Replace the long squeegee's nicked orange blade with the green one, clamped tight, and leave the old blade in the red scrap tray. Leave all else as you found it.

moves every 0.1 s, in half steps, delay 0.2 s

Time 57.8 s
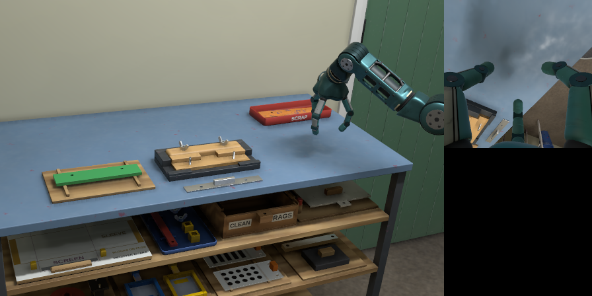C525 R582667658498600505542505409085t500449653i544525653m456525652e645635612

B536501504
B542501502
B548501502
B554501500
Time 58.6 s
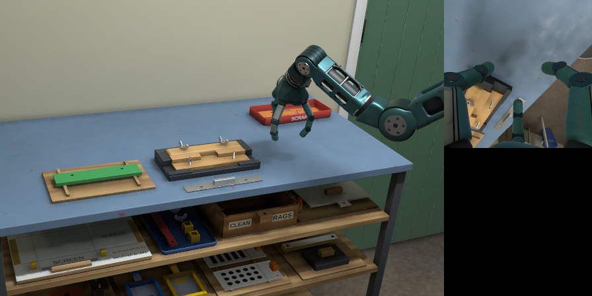C525 R549667642498600505543505410085t500449653i544525653m456525652e616635597

B574501501
B575500500
B577500500
B577500499
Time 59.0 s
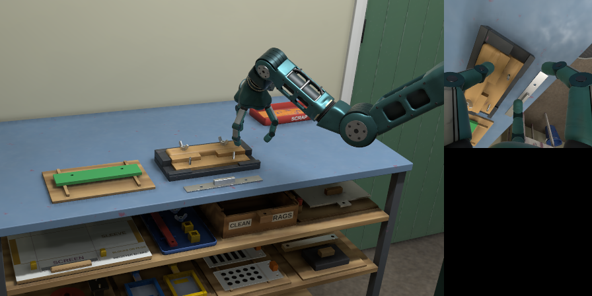C525 R522667629498600505543505410085t500449653i544525653m456525652e590635585

B577500501
B576500500
B575500501
B572500501
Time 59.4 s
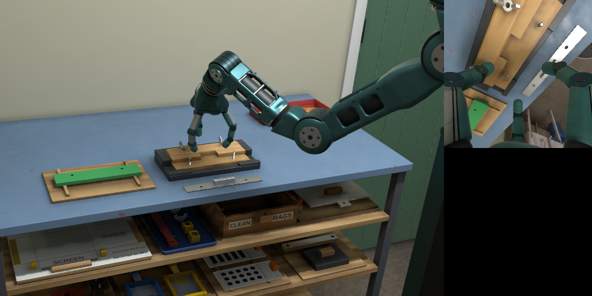C525 R494667616498600505543505410085t500449653i544525653m456525652e561635572

B568500501
B564500500
B560500500
B556500500
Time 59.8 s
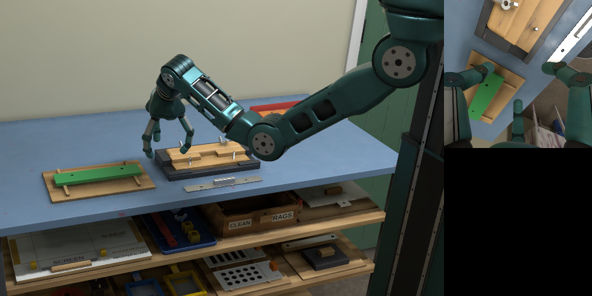C525 R470667605498600505543505410085t500449653i544525653m456525652e534635559

B550500501
B543500501
B537500500
B530500500
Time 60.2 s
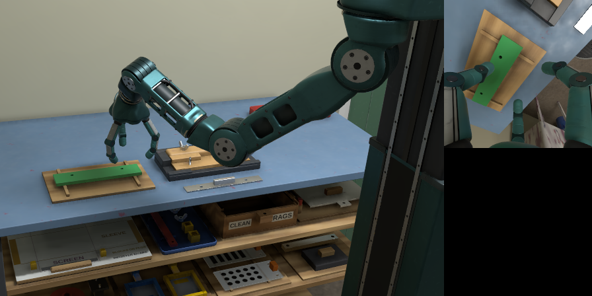C525 R447667594498600505543505410085t500449653i544525653m456525652e513635549

B523500500
B515500500
B508500500
hold
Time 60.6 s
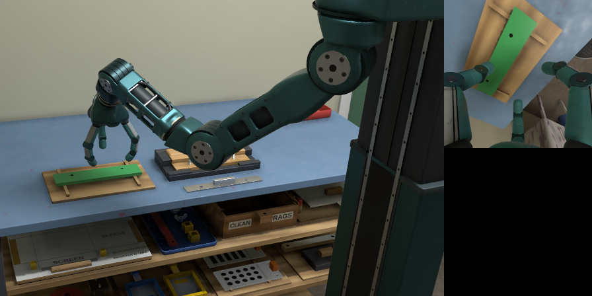C525 R437667589498600505543505410085t500449653i544525653m456525652e501635543

hold
hold
hold
hold
